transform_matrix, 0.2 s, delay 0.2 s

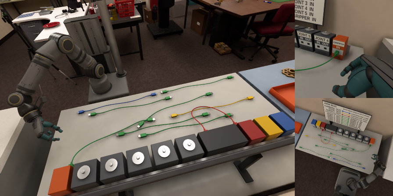R 490 -156 84, 7 57 -82, 99 -12 1, 15, tips 13 20 104, 13 59 106, 6 36 62. Base. Camera 888 214 611, -68 9 -72, 23 97 -9
matrix: 0.095 0.993 0.075 0.490 0.811 -0.121 0.573 -0.156 0.577 0.006 -0.816 0.084; gripper: 0.015; thumb: 0.013 0.020 0.104; index: 0.013 0.059 0.106; middle: 0.006 0.036 0.062
base: 0.000 0.000 0.000

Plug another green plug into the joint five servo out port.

matrix: 0.095 0.993 0.075 0.489 0.813 -0.121 0.570 -0.155 0.575 0.007 -0.818 0.084; index: 0.014 0.059 0.106
base: -0.003 0.080 0.001
